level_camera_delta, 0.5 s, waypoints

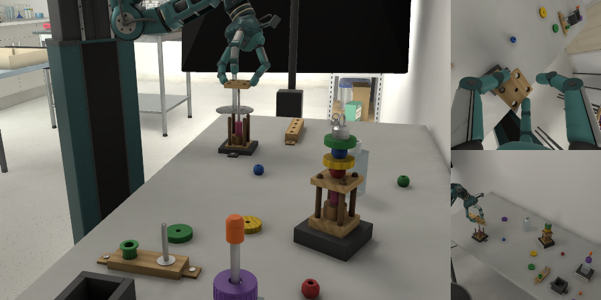R 26 183 1064, -18 77 -62, -94 -32 -12, 56, tips 0 -40 152, 25 14 150, -35 20 152. Base. Camera 372, 0 33 94, 100 1 0

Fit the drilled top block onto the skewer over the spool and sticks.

R500535501500499500486t500508498i501501500m509495498 B500500500
